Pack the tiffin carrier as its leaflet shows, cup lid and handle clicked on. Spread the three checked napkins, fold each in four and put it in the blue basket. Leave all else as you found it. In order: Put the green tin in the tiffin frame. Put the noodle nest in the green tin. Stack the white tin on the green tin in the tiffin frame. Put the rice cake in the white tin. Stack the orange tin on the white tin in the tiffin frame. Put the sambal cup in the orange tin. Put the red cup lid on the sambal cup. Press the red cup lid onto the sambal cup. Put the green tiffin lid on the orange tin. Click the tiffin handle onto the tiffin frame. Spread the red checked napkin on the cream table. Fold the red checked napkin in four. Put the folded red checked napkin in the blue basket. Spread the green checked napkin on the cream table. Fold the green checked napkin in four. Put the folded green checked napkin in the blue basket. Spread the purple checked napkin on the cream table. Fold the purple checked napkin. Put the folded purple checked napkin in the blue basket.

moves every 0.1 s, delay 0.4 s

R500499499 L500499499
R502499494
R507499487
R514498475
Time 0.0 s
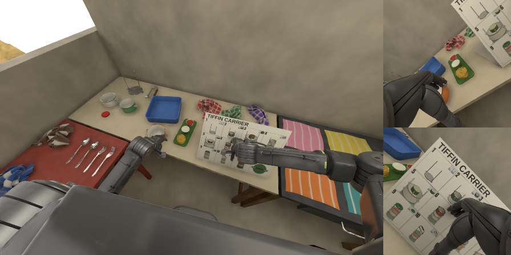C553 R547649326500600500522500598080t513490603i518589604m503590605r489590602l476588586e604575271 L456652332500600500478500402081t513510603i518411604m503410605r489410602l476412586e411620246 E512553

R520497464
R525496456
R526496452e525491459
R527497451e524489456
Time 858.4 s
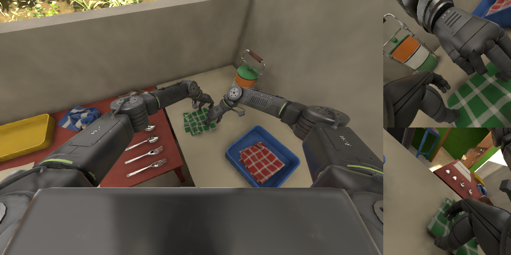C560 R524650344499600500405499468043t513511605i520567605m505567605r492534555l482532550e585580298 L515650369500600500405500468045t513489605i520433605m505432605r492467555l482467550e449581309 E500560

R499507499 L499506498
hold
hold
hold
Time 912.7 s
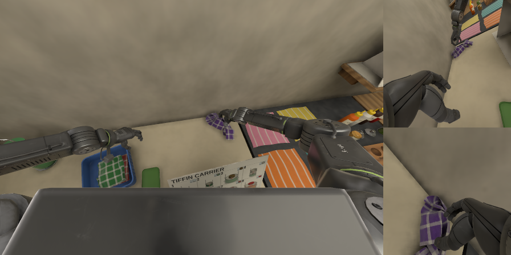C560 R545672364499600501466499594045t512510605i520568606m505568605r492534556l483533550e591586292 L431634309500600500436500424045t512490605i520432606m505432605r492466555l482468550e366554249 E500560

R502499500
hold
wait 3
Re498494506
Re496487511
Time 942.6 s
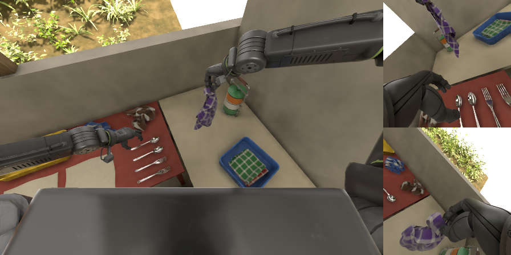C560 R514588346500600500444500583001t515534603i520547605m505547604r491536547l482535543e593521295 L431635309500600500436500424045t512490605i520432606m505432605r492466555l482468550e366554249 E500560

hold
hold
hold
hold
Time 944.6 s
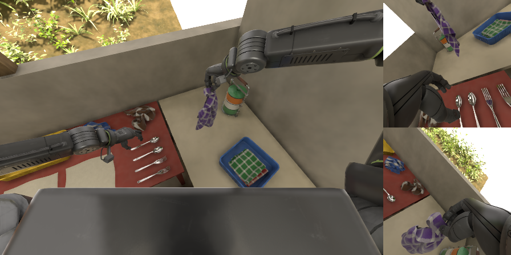C560 R514588346500600500444500583001t515534603i520547605m505547604r491536547l482535543e593521295 L431635309500600500436500424045t512490605i520432606m505432605r492466555l482468550e366554249 E500560

hold
hold
hold
hold
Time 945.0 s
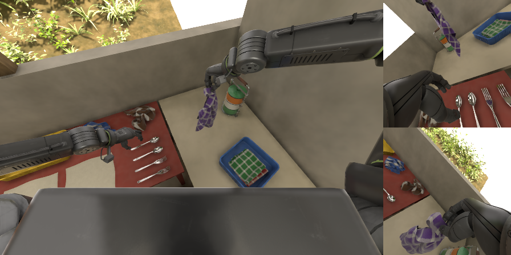C560 R514588346500600500444500583001t515534603i520547605m505547604r491536547l482535543e593521295 L431635309500600500436500424045t512490605i520432606m505432605r492466555l482468550e366554249 E500560

hold
R498506492 L510502499500499500500
R494514485 L519504499500497500500
R492519480 L526506499500496500500
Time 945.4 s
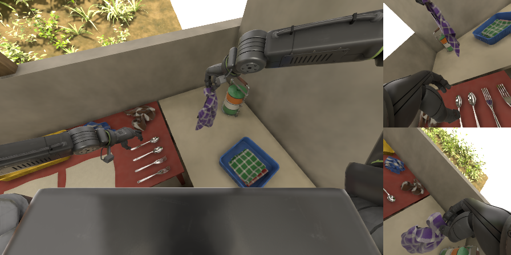C560 R514588346500600500444500583001t515534603i520547605m505547604r491536547l482535543e593521295 L431635309500600500436500424045t512490605i520432606m505432605r492466555l482468550e366554249 E500560

R491521479 L529506500500496500500
R491521478 L529506500501496500500
R491522479 L529506500501496500500
R493523486 L527507499500495500500
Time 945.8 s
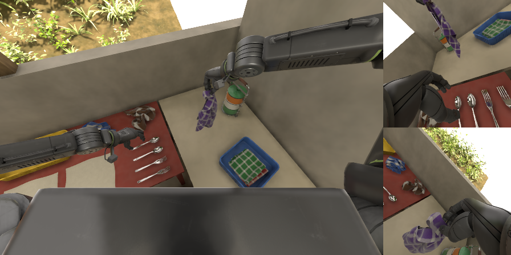C560 R512592341500600500444500583001t515534603i520547605m505547604r491536547l482535543e592523296 L436636309500600500438500422045t512490605i520432606m505432605r492466555l482468550e367556253 E500560

R496524496 L526507500500495500500
R499524503e494513509 L525507501500494500500
R501524507 L524507502501494500500
R502523510 L524507503500494500500
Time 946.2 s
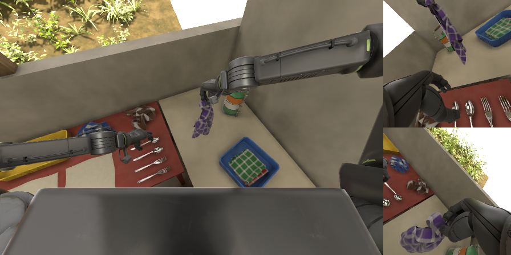C560 R509599336500600500444500583001t515534603i520547605m505547604r491536547l482535543e591527299 L444638309500600500441500419045t512490605i520432606m505432605r492466555l482468550e370560263 E500560

R502521513 L523508503500494500500
R503519516 L523508504500493500500
R503518517 L523508504501493500500e518517524
R502518517 L523508504501493500500e519516524
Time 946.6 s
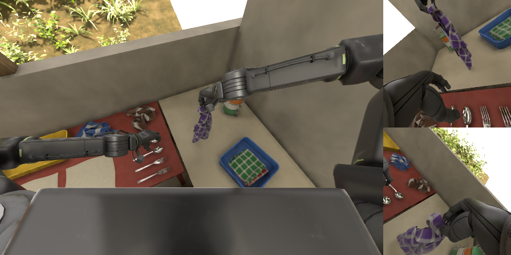C560 R509607338500600500444500583001t515534603i520547605m505547604r491536547l482535543e589532302 L452641310500600500447500415045t512490605i520432606m505432605r492466555l482468550e374566271 E500560

R502518517 L523508504501493500500
R502518517 L523508504500493500500
R503518517 L522508504500493500500
R503518517 L522508504500493500500
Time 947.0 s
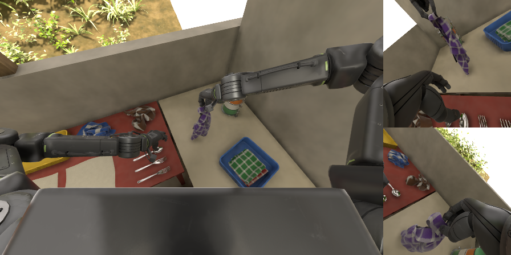C560 R510614344500600500444500583001t515534603i520547605m505547604r491536547l482535543e587536304 L460644312500600500454500411045t512490605i520432606m505432605r492466555l482468550e380572279 E500560

R502518517e490510507 L522509504500493500500
R502517519e489509507 L522511506500493500500
R502516520e486508508 L522513507500493500500
R503516522 L522515508500493500500
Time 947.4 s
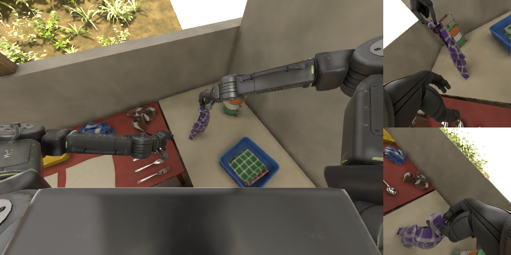C560 R510620350500600500444500583001t515534603i520547605m505547604r491536547l482535543e585540306 L467647313500600500461500408045t512490605i520432606m505432605r492466555l482468550e387578285 E500560

R503516523e490515506 L522515508501493500500
R503516523e490518506 L522515509501493500500
R503515523e491519505 L522515508501492500500
R503516523e487515507 L522516508500493500500
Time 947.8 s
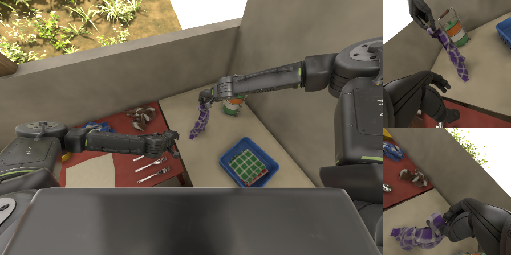C560 R511626357500600500444500583001t515534603i520547605m505547604r491536547l482535543e581543308 L474651316500600499469499405045t512490605i520432606m505432605r492466555l482468550e395584289 E500560

R503516523e487517505 L522516508500493500500
R503516523e488518504 L522515509500493500500
R502515521 L521514508501493500500
R502511515 L515510505
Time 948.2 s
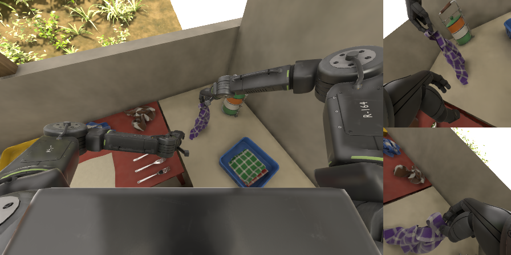C560 R512632365500600499444501583001t515534603i520547605m505547604r491536547l482535543e578548310 L482657319500600500478500403045t512490605i520432606m505432605r492466555l482468550e404590292 E500560

hold
hold
hold
hold
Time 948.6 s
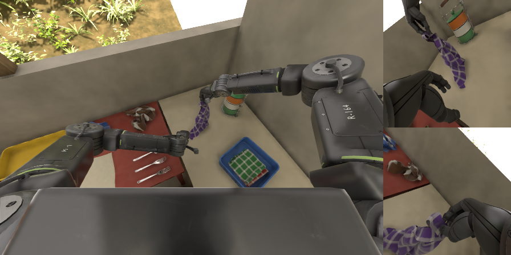C560 R513637372500600499444501583001t515534603i520547605m505547604r491536547l482535543e574553311 L489662322500600500485500401045t512490605i520432606m505432605r492466555l482468550e413595294 E500560

hold
hold
R500496495
R499492491
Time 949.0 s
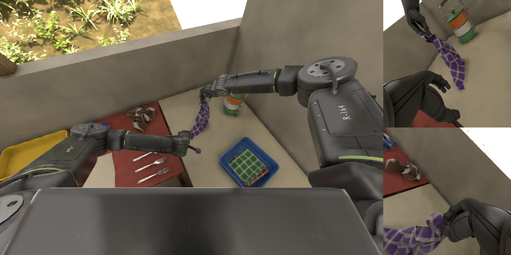C560 R513638373500600500444500583001t515534603i520547605m505547604r491536547l482535542e573554311 L489662322500600500485500401045t512490605i520432606m505432605r492466555l482468550e413595294 E500560

R499486486
R499481482
R499479479
R499478478
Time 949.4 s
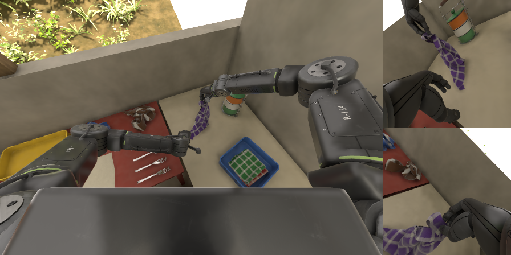C560 R513637372500600500444500583001t515534603i520547605m505547604r491536547l482535543e574553311 L489662322500600500485500401045t512490605i520432606m505432605r492466555l482468550e413595294 E500560

R498478478
R498478479
R498478479
R499479478e510484494
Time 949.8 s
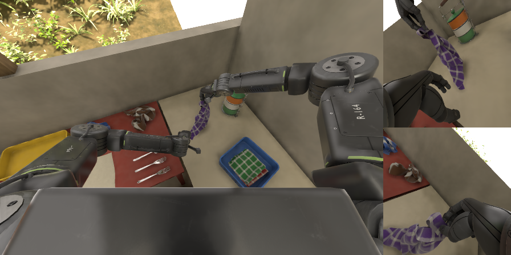C560 R513630367500600500445500583001t515534603i520547605m505547604r491536547l482535543e579550309 L489662322500600500485500401045t512490605i520432606m505432605r492466555l482468550e413595294 E500560

R498479478e509484494
R498480477
R498480476
R497480476
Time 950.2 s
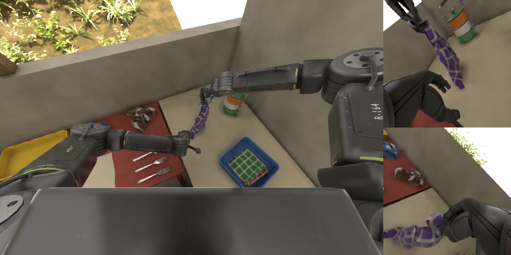C560 R512623360500600500445500583001t515534603i520547605m505547604r491536547l482535542e584546307 L489662322500600500485500401045t512490605i520432606m505432605r492466555l482468550e413595294 E500560

R497481476
R497481477
R497481477
R497481477
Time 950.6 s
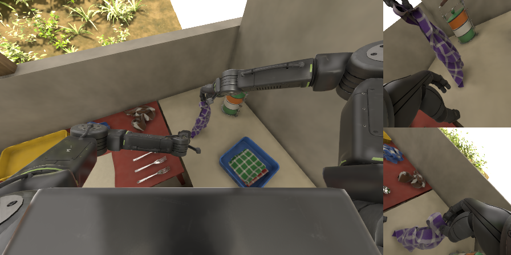C560 R511616353500600500445500583001t515534603i520547605m505547604r491536547l482535542e587541304 L489661322500600500485500401045t512490605i520432606m505432605r492466555l482468550e413595294 E500560

R498484480
R498487484
R499492490
hold
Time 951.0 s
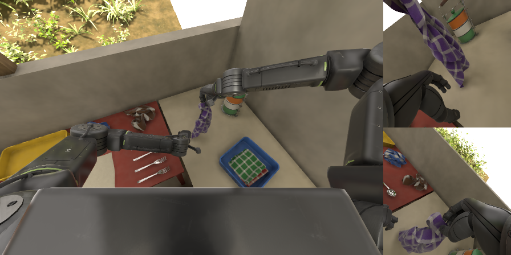C560 R510610345500600500445500583001t515534603i520547605m505547604r491536547l482535542e590538302 L489662322500600500485500401045t512490605i520432606m505432605r492466555l482468550e413595294 E500560

hold
hold
hold
hold
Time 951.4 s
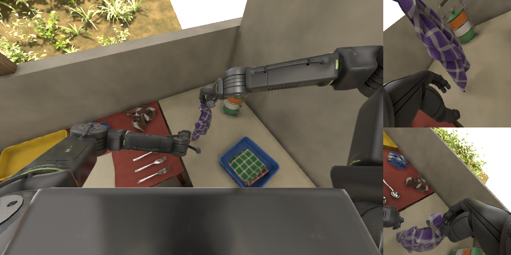C560 R510607342500600500444500583001t515534603i520547605m505547604r491536547l482535542e591536301 L489662323500600500485500401045t512490605i520432606m505432605r492466555l482468550e413595294 E500560

hold
R499499498
hold
hold
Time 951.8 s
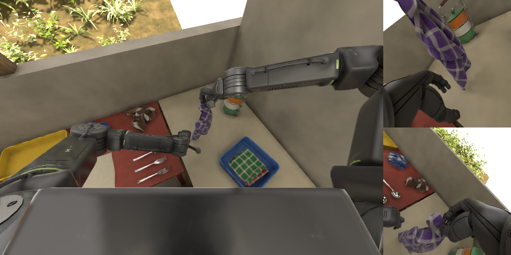C560 R510607341500600500444500583001t515534603i520547605m505547604r491536547l482535542e591536301 L489662322500600500485500401045t512490605i520432606m505432605r492466555l482468550e413595294 E500560

hold
hold
hold
hold
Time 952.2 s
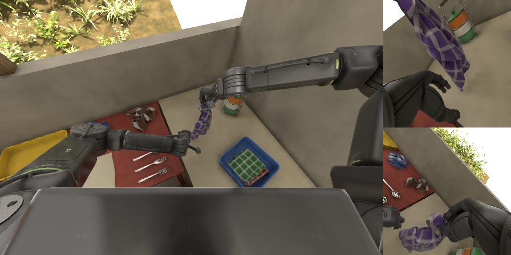C560 R510607341500600500444500583001t515534603i520547605m505547604r491536547l482535542e591536301 L489662322500600500485500401045t512490605i520432606m505432605r492466555l482468550e413595294 E500560

hold
hold
hold
hold
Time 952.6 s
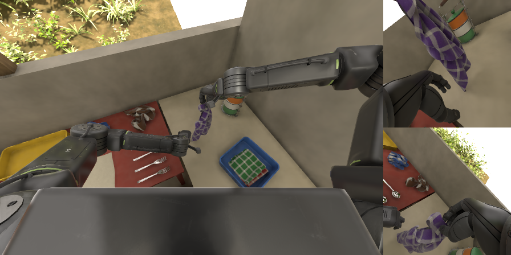C560 R510607341500600500444500583001t515534603i520547605m505547604r491536547l482535542e591536301 L489662322500600500485500401045t512490605i520432606m505432605r492466555l482468550e413595294 E500560

hold
hold
hold
hold
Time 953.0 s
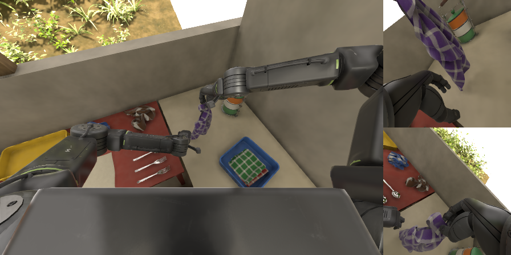C560 R510607341500600500444500583001t515534603i520547605m505547604r491536547l482535542e591536301 L489662322500600500485500401045t512490605i520432606m505432605r492466555l482468550e413595294 E500560

hold
hold
hold
hold
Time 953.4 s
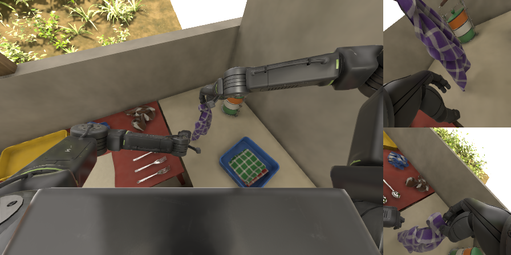C560 R510607341500600500444500583001t515534603i520547605m505547604r491536547l482535542e591536301 L489662322500600500485500401045t512490605i520432606m505432605r492466555l482468550e413595294 E500560

hold
hold
hold
R501498501500496500500 L497497500500499494500t500498500i500503500m500503500
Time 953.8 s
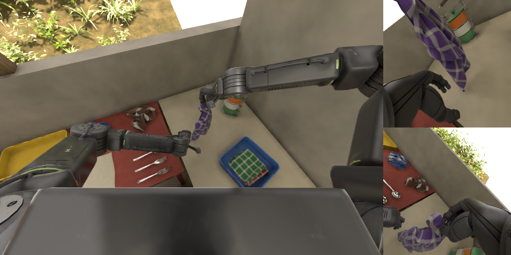C560 R510607341500600500444500583001t515534603i520547605m505547604r491536547l482535542e591536301 L489662322500600500485500401045t512490605i520432606m505432605r492466555l482468550e413595294 E500560

R503497504500493500500 L494493502499498489500t500496500i499502500m500502500e483493494
R504496506500490500500 L492491503499498485500t500498500i500502500m500502500e476491491
R504495507500489500500 L492490503499499484500t500496499i500503499m500502499e475491490
R504496507500489500500 L492490502500499483500t500500499i500501500m500501500e474494487
R505496508500489500500 L491490502500498483500t500501500e475494486
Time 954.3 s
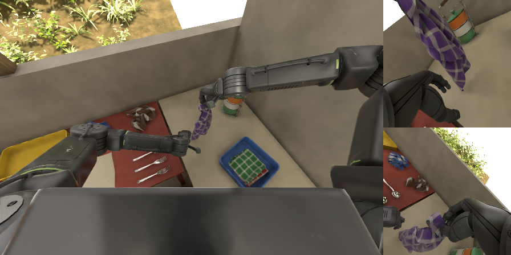C560 R510607342500600500443500582001t515534603i520547605m505547604r491536547l482535542e591536301 L489661323503600500486501401043t512489605i520433606m505433605r492466555l482468550e411594293 E500560

R505496507500489500500m500494497 L492490503500498483500
R505495508501489500500e500491498 L492490503499498483500
R506495507501489500500 L492491503499499483500
R505495507500489500500 L492491502499499483500
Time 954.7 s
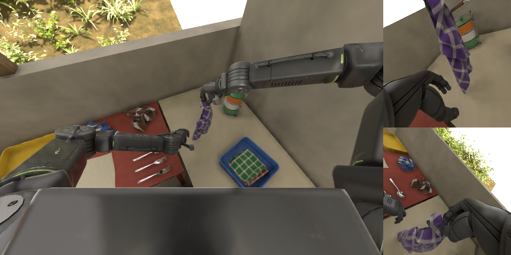C560 R512606344500600499433501574001t515534603i520547605m505547604r491536547l482535543e592534300 L487658324521598499488502401038t513486604i520435605m505435605r492466555l482468550e402592289 E500560

R505495508500489500500 L492491502500498484500
R505496507500489500500 L492491503500498484500t500498500i500502500m500502500
R505497506500489500500 L494492505500498484500t500495499i500503499
R504497505501489500500e501507501 L496493507500498484500t500498500i500501500
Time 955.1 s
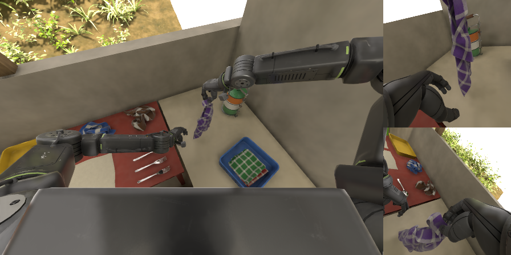C560 R514605347500600500424500565001t515534603i520547605m506547604r491536547l482535542e592532299 L485655325539592499490503401040t512487605i520435606m505435605r492466555l482468550e395591284 E500560

R504497504500488500500e501507501 L498493508500499483500
R504498504500488500500 L498494508499499483500
R504498504500488500500 L499493508499498483500
R503498504500488501500 L499493508500498484500
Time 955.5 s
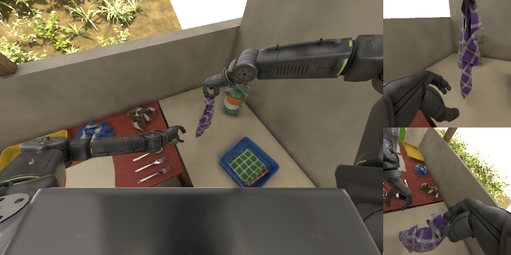C560 R515603350500600500416500555001t515534603i520547605m506547604r491536547l482535542e593533299 L483652327556583500493504400036t513485604i520437605m505436605r492466555l482468550e390591279 E500560

R503498504500488501500 L499494508500498484500
R504498503500488500500 L499494508500498484500
R504498503501488500500 L500494508500498484500
R504498503500488500500 L500494508500498484500
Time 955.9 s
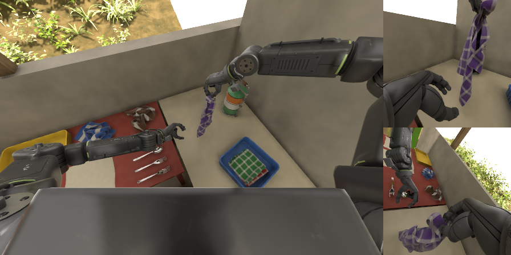C560 R517603352501600500410501543001t515534603i520547605m506547604r491536547l482535542e594537299 L483649330571571500496504400037t512485605i520436606m505436605r492466555l482468550e389593274 E500560

R503498504500488500500 L499494508500498484500
R503498504500488500500 L499494508499498484500
R503498504500488500500 L499494508499498484500
R503498504500488500500 L500495509499498483500
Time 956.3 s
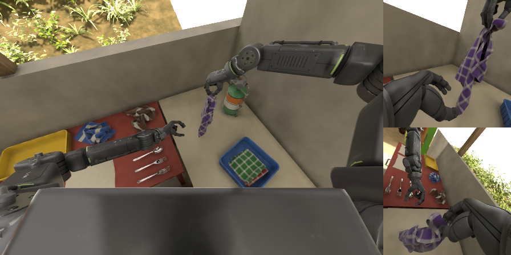C560 R518602353500600500405500530001t515534603i520547605m506547604r491536547l482535542e594541300 L484647333583556501498504400037t512485605i520436606m505436605r492466555l482468550e390598268 E500560

R503498503500488500500 L504496510500498483500
R503499502500487500500 L508498511500498483500
R503499501500487500500e492505506 L512499512500498483500
R502499501500487500500 L513500512499498482500e534524496
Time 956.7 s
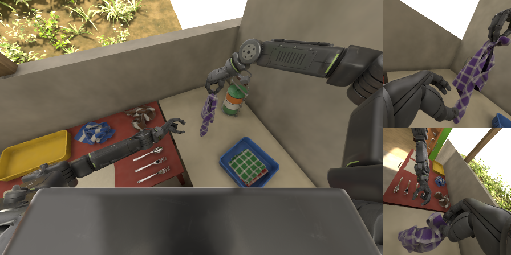C560 R519602355500600500401500516001t515534603i520547605m506547604r491536547l482535542e592544301 L484645336592540502501503400037t512485605i520436606m505436605r492466555l482468550e394604263 E500560

R502499502501487500500 L514500513499498482500
R502500502500486500500e489505507 L514501512499498482500
R502499502500486500500 L515500513500498482500
R501499501500487500500 L514500512500498483500
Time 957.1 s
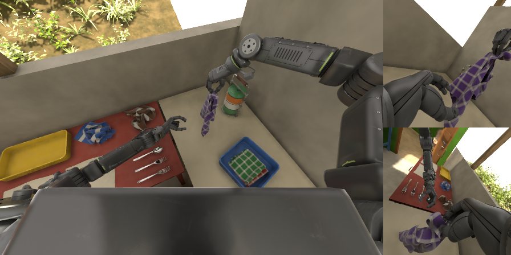C560 R520602356500600500400500501001t515534603i520547605m506547604r491536547l482535542e590546303 L486644341598521504503502400037t512485605i520436606m505436605r492466555l482468550e403612260 E500560

R501499500500491500500 L510500508500498488500
hold
hold
hold
